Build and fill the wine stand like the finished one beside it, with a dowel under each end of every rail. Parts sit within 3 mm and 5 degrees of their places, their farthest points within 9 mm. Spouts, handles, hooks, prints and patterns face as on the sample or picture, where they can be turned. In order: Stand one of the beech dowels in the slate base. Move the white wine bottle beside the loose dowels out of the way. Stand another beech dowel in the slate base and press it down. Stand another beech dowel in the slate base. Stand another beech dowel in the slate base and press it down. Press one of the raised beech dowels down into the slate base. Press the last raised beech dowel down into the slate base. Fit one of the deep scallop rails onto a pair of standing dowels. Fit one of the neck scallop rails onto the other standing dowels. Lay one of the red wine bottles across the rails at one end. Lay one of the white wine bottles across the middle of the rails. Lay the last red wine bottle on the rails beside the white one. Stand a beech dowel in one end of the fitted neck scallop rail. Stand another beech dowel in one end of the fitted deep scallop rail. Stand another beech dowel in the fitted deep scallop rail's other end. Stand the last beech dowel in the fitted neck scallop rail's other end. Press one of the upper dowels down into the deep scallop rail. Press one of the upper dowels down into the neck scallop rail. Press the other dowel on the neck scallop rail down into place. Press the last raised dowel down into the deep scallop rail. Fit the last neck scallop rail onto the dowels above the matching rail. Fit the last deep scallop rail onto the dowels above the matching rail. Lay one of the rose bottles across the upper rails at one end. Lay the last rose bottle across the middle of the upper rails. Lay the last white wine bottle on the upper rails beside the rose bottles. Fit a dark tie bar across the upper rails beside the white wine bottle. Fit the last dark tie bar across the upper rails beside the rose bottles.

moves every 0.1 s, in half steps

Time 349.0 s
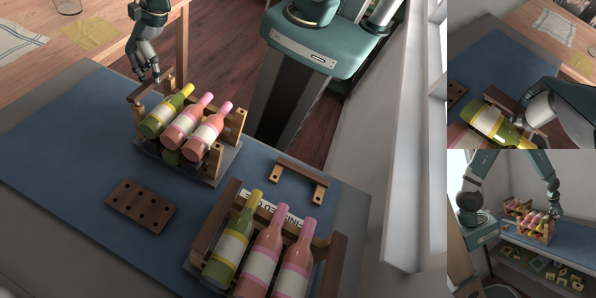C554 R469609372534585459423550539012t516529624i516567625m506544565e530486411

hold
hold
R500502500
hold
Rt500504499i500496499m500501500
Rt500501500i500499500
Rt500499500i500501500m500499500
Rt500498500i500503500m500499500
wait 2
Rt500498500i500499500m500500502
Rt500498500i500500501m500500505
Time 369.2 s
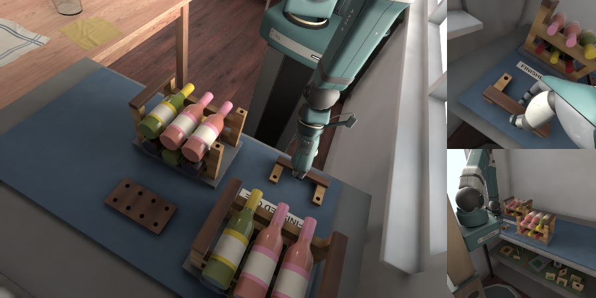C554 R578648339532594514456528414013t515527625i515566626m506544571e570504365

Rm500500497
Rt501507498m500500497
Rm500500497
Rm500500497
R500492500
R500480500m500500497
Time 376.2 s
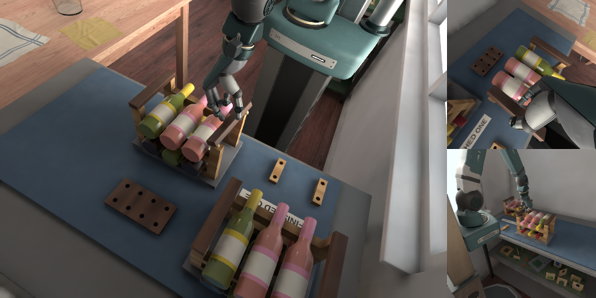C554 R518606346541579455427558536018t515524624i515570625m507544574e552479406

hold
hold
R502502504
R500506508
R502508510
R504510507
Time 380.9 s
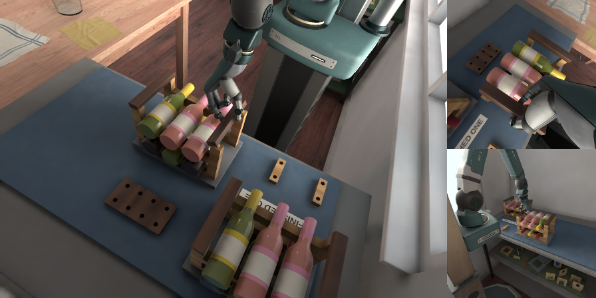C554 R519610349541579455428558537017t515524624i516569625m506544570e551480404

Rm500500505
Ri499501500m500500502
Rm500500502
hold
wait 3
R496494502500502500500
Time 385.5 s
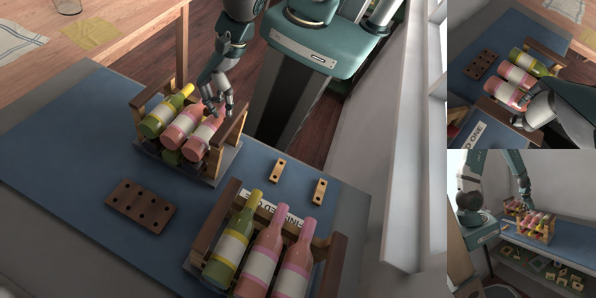C554 R514608350539579453429558540011t515528624i515565626m506543574e550479406

R504496498i501496500
R506496500t500499500i500499500
R507496498500498500500t501508498i502491498m500500499
R507498498t500501500i500501500m500501500
R506498497
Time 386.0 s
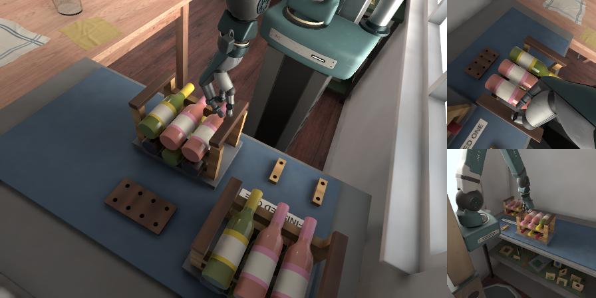C554 R515607349539579453429558539000t516535623i517557624m506543574e551479407

Rm500500501
R503500497500498500500
R503502497
R503504497
R503506500
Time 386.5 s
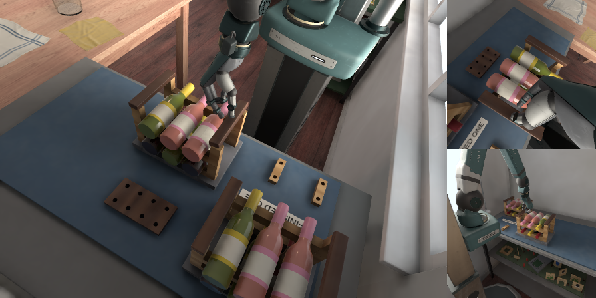C554 R516607349540579454428558538005t515532624i516562625m506544575e551479406

R503508500
R503508500500498500500
R501508499
R501508499
R501508499
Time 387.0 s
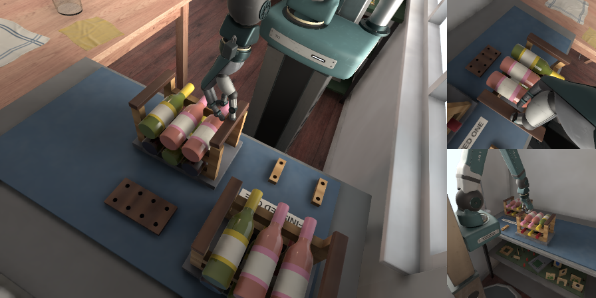C554 R517609349540579454428558538007t515531624i516562625m506544575e550479405

R503508497
R504508498500498500500t500501500
R504508498
R503508500
R500508500
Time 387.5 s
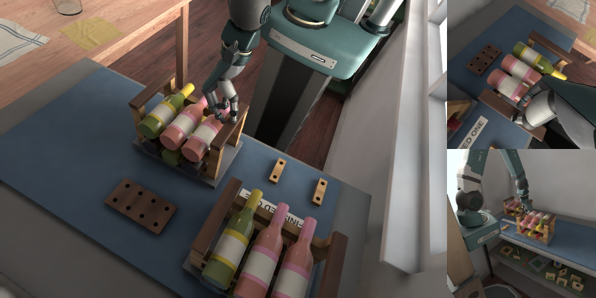C554 R518611348541579454428558537007t515531624i516562625m506544575e550480403

R500510500
R500512500
hold
Rt500503500
hold
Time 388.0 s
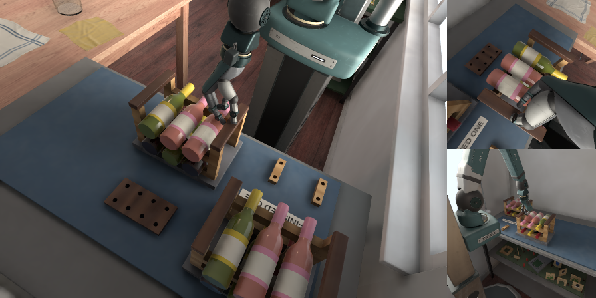C554 R518612348541579454428558537008t516529625i516562625m506544575e549480403

hold
R499500499500502500500t499505499
R497494497501506499500t499506499
R493490490
R487490482500504500500t500504499
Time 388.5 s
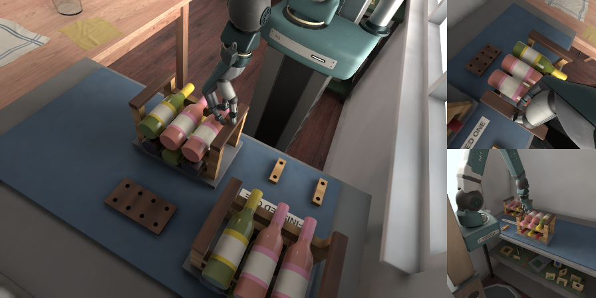C554 R517610346540579454429559539004t515534624i516562625m506544575e550480403

R483492471t500501500
R483496465500502500500t500498500
R486504474
R491510486500500500500
R497514494
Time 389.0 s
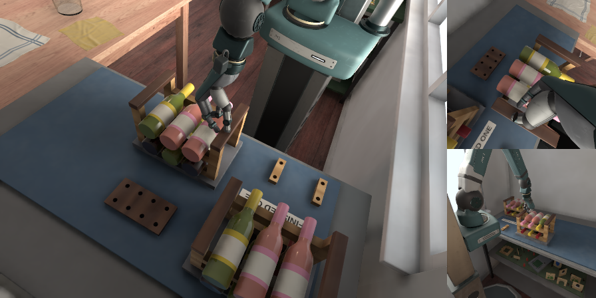C554 R514611340540579453430559540005t514532624i516562625m506544575e548482399

R499516499
R500516500t501500500
R500520500
R501520499
Rt500506499
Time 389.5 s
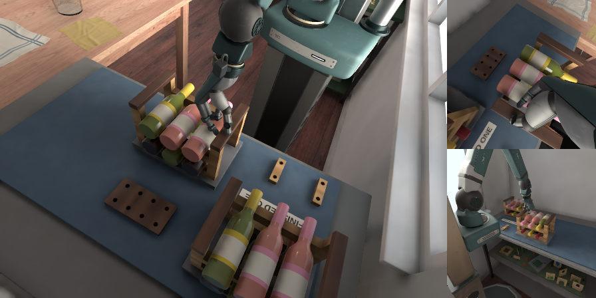C554 R514612340540579453430559540011t515526625i516562625m506544575e546483397

Rt500508499
Rt500508499
R499512501t500509499
R499502501t500510499
R499486501t500510499
R497470503500496500500t500510498
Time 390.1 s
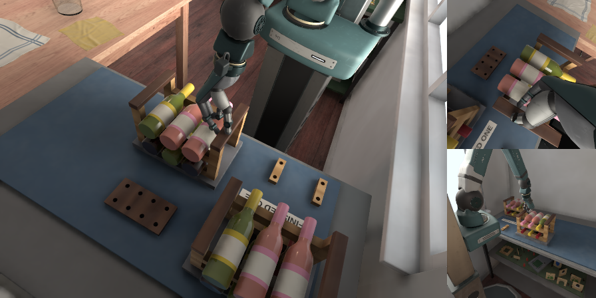C554 R514610340540579453430559540004t515534624i516562626m506544575e547483398

R501456501500490503500t500501499i499506500
R522456494499476504500t500481501i499518500
R546462480499460507500t500473501i500521500
R566470471500448508500
R577476468500444508500
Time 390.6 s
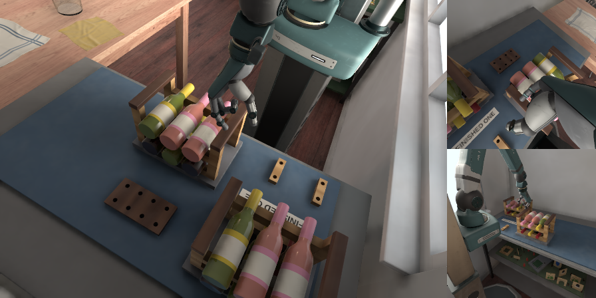C554 R524601337548581466418555516036t515512625i515583626m506544575e554479404

R581480466497444509500
R582482465497446509500
R578484466497450509500
R570486469499456507500
R552490477499466504500
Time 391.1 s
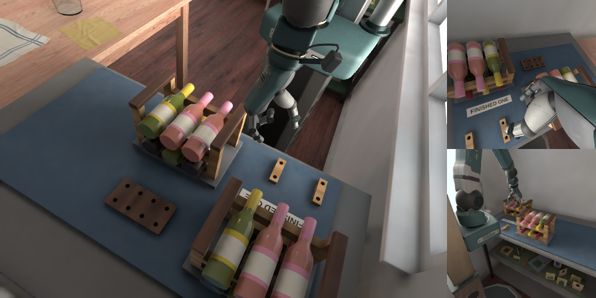C554 R542597330552584488416549478039t515510624i516584625m506544575e561477405

R536492485499476504500
R521496492
hold
hold
hold
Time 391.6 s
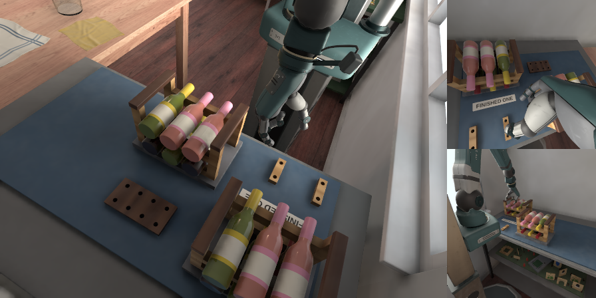C554 R546596328552585491417548471039t515510624i516584625m506544575e562477405

hold
hold
hold
hold
hold
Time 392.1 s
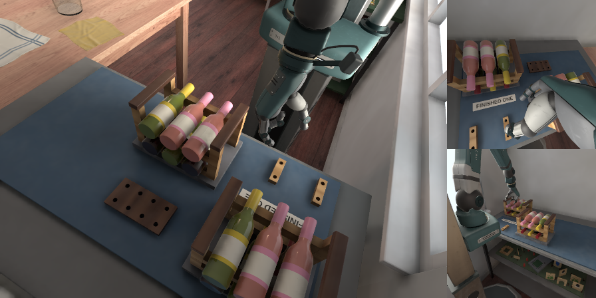C554 R546596328552585491417548471039t515510624i516584625m506544575e562477405

done
